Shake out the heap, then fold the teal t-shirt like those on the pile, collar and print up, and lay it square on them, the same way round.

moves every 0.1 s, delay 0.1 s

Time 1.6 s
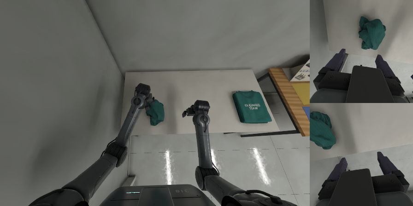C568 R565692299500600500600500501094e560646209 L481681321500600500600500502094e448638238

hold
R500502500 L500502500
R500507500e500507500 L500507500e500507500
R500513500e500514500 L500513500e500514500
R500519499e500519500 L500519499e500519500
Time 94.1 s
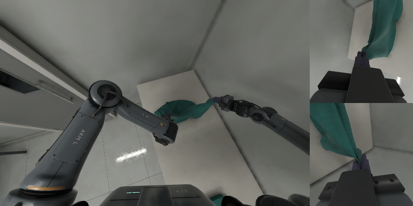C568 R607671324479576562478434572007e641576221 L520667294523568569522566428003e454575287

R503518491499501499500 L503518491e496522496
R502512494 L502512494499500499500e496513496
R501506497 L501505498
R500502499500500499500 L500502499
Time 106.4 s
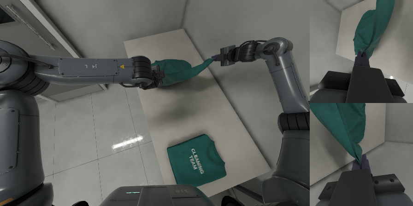C568 R592623376481577561477436573007e620581262 L505619346524569568523564427003e421539286

R499499506 L498500505 B494498500
R498499504 L499500504 B496499500
R498500504 L499500504 B497499500
L499499503 B497499500
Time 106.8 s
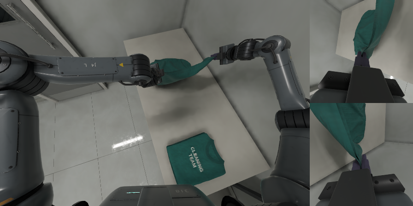C568 R591623378481577562477436573007e618581264 L504619348523569568523564427003e420540286

R500500501 L500500501
R500500500
hold
hold
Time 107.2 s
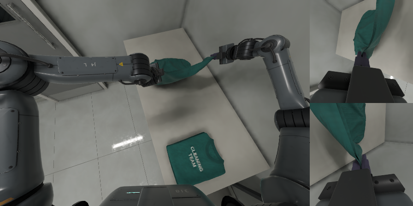C568 R591623379481577562477436573007e618581265 L504619349523569568523564427003e420540286

hold
L500500500
hold
hold
hold
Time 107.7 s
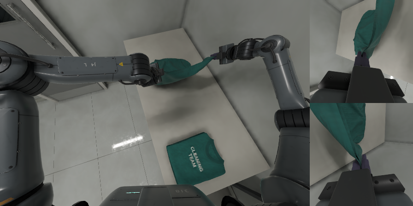C568 R591623379481577562477436573007e618581265 L504619349524569568523564427003e420540286

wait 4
R501505496 L501505496
R503512490 L503511490499500500500
R505519484499500500500 L505519484499499501500
R506523480498500500500 L506523481499499501500
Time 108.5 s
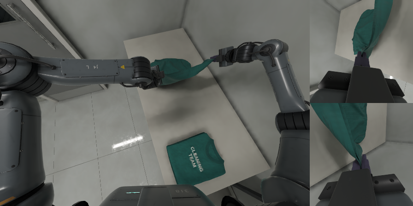C568 R592626376482577561477436573007e619582263 L504623346523570568523564426003e421541286

R507526479 L506526480498499501500
R507527479499500499500 L506526479498499501500e513511504
R507527479499500499500 L506526479498499501500e514512504
R507527480 L507526480498499501500e514512503
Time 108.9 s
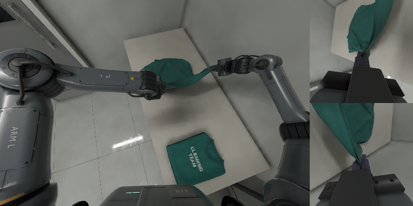C568 R594638367482578560477438575007e624586254 L507634337521572566523562425003e426546288

R506527480498500500500 L506528480498499501500
R506527479 L506527480498499500500
R506527480499500500500 L506527480498499500500
R506528480498499499500 L506528480498499501500
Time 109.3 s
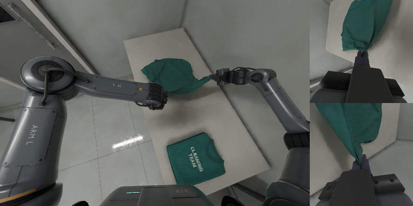C568 R597650358482579558477439576007e628589246 L510646328519574565523560424003e431553289

R507527481 L506528481498499501500e516517501
R507527481499500500500 L506528482498499501500
R506528480498501500500 L506528481498499501500
R506527481498501499500 L505528481498498501500
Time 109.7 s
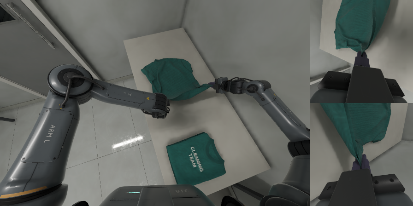C568 R600661349483581556476441577007e631590240 L512658320517576563524559423003e438561290

R506527482499500498500 L505528482498498502500e517522497
R506527481499500498500 L506529481497499502500e517520496
R507527482499501498500 L506529481497499501500e515519496
R506528482498501498500 L504530482497498501500
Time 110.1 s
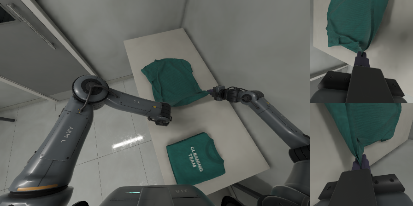C568 R602674341485582555476443579007e632592235 L514671311514579560524557421003e445571289

R506527482 L505529483498498502500
R507526483499501499500 L505529483498499502500
R507527483498501498500 L506529483497499501500e507528491
R506528484498501498500 L505530483497498501500e504531490
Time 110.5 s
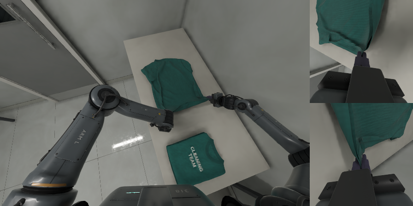C568 R605686333488584553475445580007e633594231 L517684304510581558524554420003e451581286

R505528484499501498500 L504530484497498502500e506531488
R506528484499501498500 L504530484497498503500e505531486
R505526486498501497500 L504528486497498503500e506528486
R504522489 L503525488497498502500e505523487
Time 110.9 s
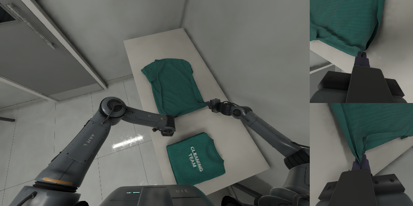C568 R608698326491585552475448582007e632598229 L518698297505584555525552418003e453595281

R503517492499501498500 L503519492498499501500e502518490
R502512494 L502513494498499501500e500513492
R501506497 L500506497e500507496
hold
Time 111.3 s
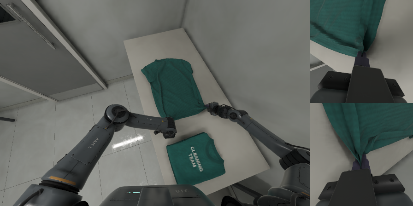C568 R609705323494586551474450583007e630601229 L519705293502585552526550417003e455604276

L500500501
hold
hold
hold
R502501499500500500505 L499500498500500500510
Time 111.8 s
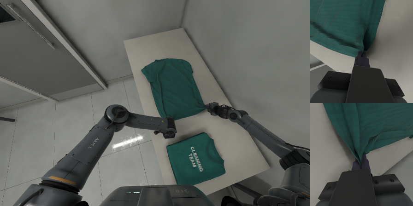C568 R609705323494586551475450583007e630601228 L519705293502585552526550417003e455604275

R504502498500500500517 L498500496500500500519
R505502498 L498500496
R504501499499500500525 L499500497500500500527
R503499500 L499499498
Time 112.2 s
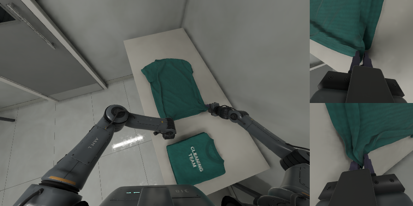C568 R610706322494586550475450583026e631601228 L519705292502585552526550417021e454604275

R503497500 L499499498500500500504
R503498499 L499498498
R503498499 L499498498
R502499499
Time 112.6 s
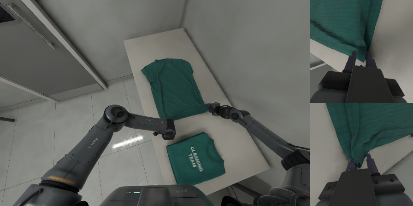C568 R612705322494586550475450583032e631600228 L518704291502585552526550417032e454605275

R501499500500500500503
hold
R500500500
hold
L500500499
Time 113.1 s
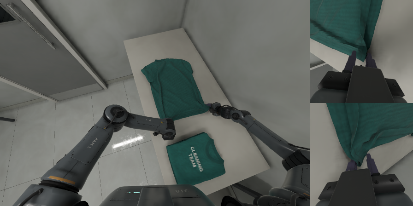C568 R612705322494586550475450583035e631599228 L518704291502585552526550417032e453605275

hold
hold
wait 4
R500500499
hold
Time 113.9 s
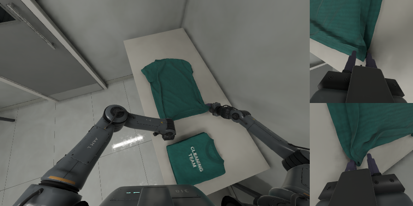C568 R612705322494586550475450583035e631599228 L518704291502585552526550417032e453605275

hold
hold
R506492498 L498492496
R512484496 L496484490500500500504
R518474494 L493475486
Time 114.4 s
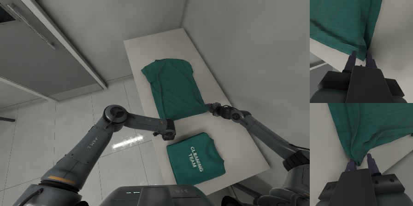C568 R613703321494586550475450583035e632598227 L518703290502585552525550417032e453605276

R518468492499502501503 L490469484499499499506e487499503
R511469493496506504500 L489470489497497496500
R502475494492509508505 L489474495495495493500
R496477495490510509500 L488476498494493491500
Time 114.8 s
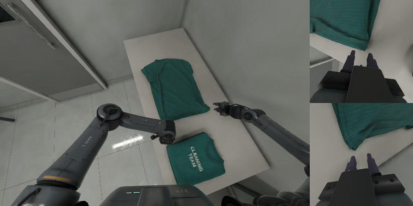C568 R620691318494588548479452585035e637588224 L514691284504586550529547416038e446604277

R495478495490511509507 L490478499494493491504e475486509
R494480495490511509500 L492480499494493491500e479479512
R493481495490511509503 L491480500494494491500e478476511
R491481495491510509500 L490481501494494491500e473483506
